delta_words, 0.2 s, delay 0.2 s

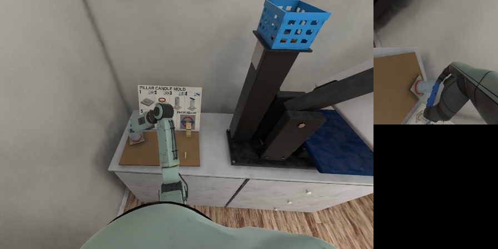R -247 645 538, -14 83 53, -96 0 -26, 49, tips 20 9 149, 20 100 147, 8 54 76, -14 51 68. Base. Camera 814, 0 75 66, 100 0 0

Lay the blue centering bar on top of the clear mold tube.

R left 74 up 11 away 32 ccw 5 close 15t500515499i501487499m500500500r500500500 B500500500
